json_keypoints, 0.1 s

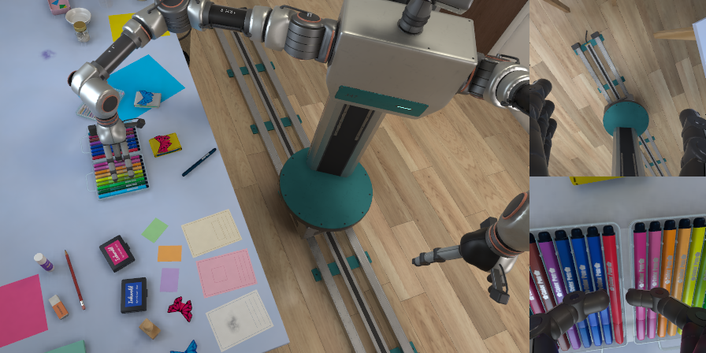R 370 -736 15, 8 4 -100, 86 50 9, 15, tips 0 -17 129, 23 102 130, 0 15 131, -23 102 130. L 661 129 368, 0 0 -100, 0 -100 0, 126, tips 0 76 145, 23 -74 147, 0 -74 147, -23 -74 147. Base. Camera 1004 -279 1115, -52 0 -86, -19 98 11
{"right": {"points": [360.5, -741.4, 134.8, 354.7, -744.8, 13.7, 384.5, -727.6, 16.7], "thumb": [0.0, -17.0, 129.2], "index": [23.0, 101.7, 129.8], "middle": [0.0, 15.2, 130.8], "ring": [-23.0, 101.7, 129.8]}, "left": {"points": [660.9, 129.2, 487.7, 660.8, 56.1, 367.8, 660.9, 202.2, 367.7], "thumb": [0.0, 75.7, 144.9], "index": [23.0, -74.0, 146.6], "middle": [0.0, -74.0, 146.6], "ring": [-23.0, -74.0, 146.6]}, "base": [0.0, 0.0, 0.000]}

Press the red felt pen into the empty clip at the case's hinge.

{"right": {"points": [362.0, -740.0, 134.9, 354.4, -744.8, 13.8, 386.1, -726.4, 16.7], "thumb": [0.0, -19.5, 129.2], "index": [23.0, 102.6, 129.0], "middle": [0.0, 17.8, 130.8], "ring": [-23.0, 102.6, 129.0]}, "left": {"points": [660.8, 129.1, 487.7, 660.7, 56.0, 367.7, 660.8, 202.1, 367.7]}, "base": [0.0, 0.1, 0.000]}
